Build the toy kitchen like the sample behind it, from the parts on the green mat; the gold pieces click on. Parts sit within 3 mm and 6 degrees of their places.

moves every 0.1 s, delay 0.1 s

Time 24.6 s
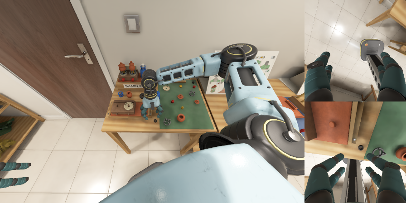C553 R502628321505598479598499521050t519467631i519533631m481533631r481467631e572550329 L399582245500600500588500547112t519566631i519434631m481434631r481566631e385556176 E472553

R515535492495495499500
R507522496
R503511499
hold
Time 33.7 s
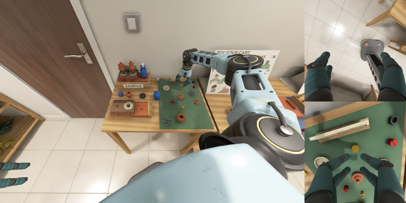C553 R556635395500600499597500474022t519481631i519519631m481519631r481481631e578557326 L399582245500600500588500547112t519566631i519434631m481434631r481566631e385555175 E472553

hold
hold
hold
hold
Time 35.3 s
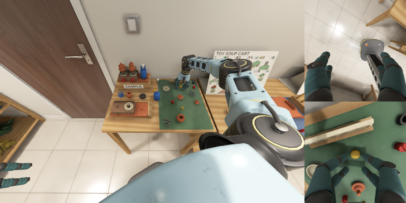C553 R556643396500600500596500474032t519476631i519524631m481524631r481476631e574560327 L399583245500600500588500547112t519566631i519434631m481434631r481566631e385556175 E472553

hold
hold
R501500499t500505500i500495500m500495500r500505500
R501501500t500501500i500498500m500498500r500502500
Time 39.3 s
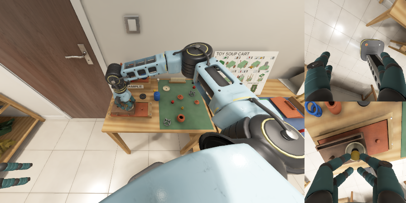C553 R462620334500600501596500474018t519483631i519518631m481512629r481488629e537549331 L399583245500600500588500547112t519566631i519434631m481434631r481566631e385556175 E472553

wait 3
R502499500
hold
R502499500
hold
hold
R501502500498500500500
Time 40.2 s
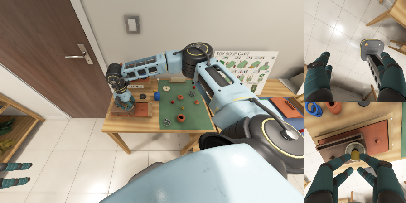C553 R462620334500600501596500474018t519483631i519518631m481512629r481488629e537549331 L399584245500600500588500547112t519566631i519434631m481434631r481566631e385556175 E472553

R501505500497500499500
R501508500
R501510500
hold
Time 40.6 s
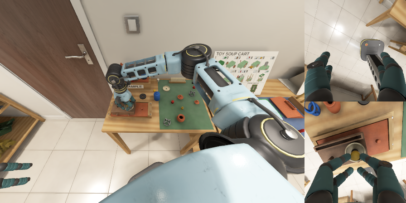C553 R462622334501600498596498474018t519483631i519518631m481512629r481488629e537550331 L399584245500600500588500547112t519566631i519434631m481434631r481566631e386556175 E472553

hold
R502502500
hold
hold
hold
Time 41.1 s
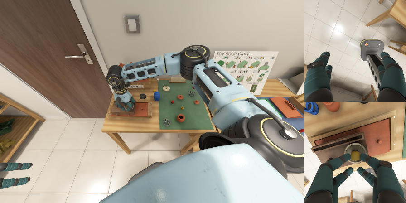C553 R462623334501600498596498474019t519483631i519518631m481512629r481488629e536550331 L399584245500600500588500547112t519566631i519434631m481434631r481566631e385556175 E472553

Rt500511496i500482493m500488495r500512495
Rt500523489i500466481m500472483r500528483
Rt500532481i500454465m500462469r500539469
Rt500532480i500453463m500466471
R502502499
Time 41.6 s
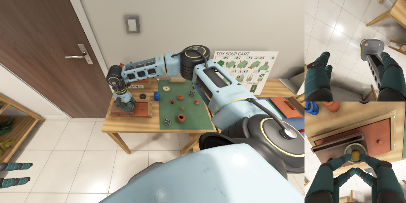C553 R462623334501600498597498474015t519486629i519516631m481505626r481496627e536550331 L399584245500600500588500547112t519566631i519434631m481434631r481566631e385556175 E472553

R502504499t500531482
R502508500t499526485i500459468m500467473r500532473
R501511500t499527484i500461468m500467472r500533471
R501512500
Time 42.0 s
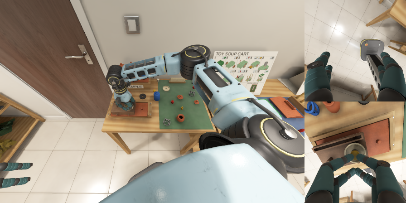C553 R462622335501600499596499474003t519491627i519510628m481505627r481496627e536550332 L398584246500600500588500547112t519566631i519434631m481434631r481566631e385556176 E472553

R501513500
Rt500516490i500464471
hold
Rt500490508i500510505m500504505r500496505
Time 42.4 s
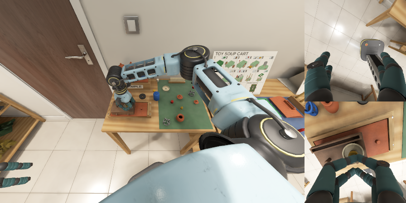C552 R462623335502600500596498473000t518498623i519507626m481505626r481496627e535551332 L398583246500600500588500547112t519566631i519434631m481434631r481566631e384556177 E472553

hold
R499512501t500491508m500503504r500497504
Rt500491507m500498501r500502501
R501511500t500483508i500498501m500506500r500494500
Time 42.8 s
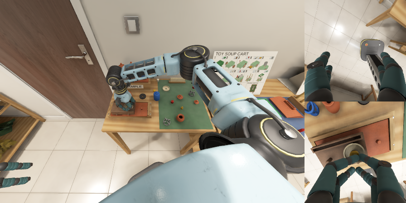C552 R462623335501600500596499473000t518502623i519517631m481508631r481492631e535551332 L398584246500600500588500547112t519566631i519434631m481434631r481566631e385556176 E472553

R502505500t500478509m500506500
R503500500t500474511i500495500e501497500 Le500499500
R501498500t500472511i500495500
R499498500t501471510i500498500
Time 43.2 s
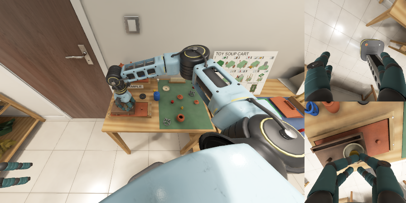C553 R462622335501600499596498473002t518496627i519514631m481514631r481487631e535549332 L398583246500600500588500547112t519566631i519434631m481434631r481566631e384556176 E472553

R499500500t501472508
R499501500t500474506i500501500
Rt500489503
Rt500511498
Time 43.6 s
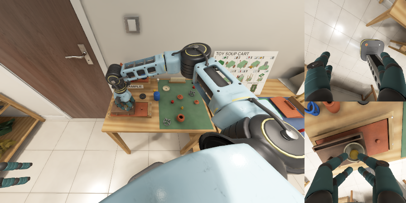C553 R462621334502600498596498474029t519469635i519514632m481514631r481486631e536549331 L399583245500600500588500547112t519566631i519434631m481434631r481566631e385556175 E472553

Rt500516496
Rt500513496
hold
hold
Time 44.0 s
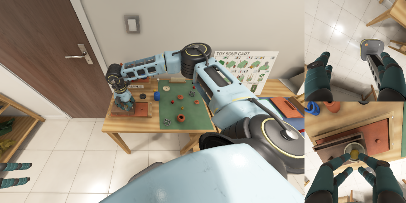C553 R462621334501600498596498474014t519484631i519514631m481514631r481486631e536549331 L399583245500600500588500547112t519566631i519434631m481434631r481566631e385556175 E472553

R502499500t500492500i500509500m500510500r500490500
R502498500
Rm500508500
R502497500
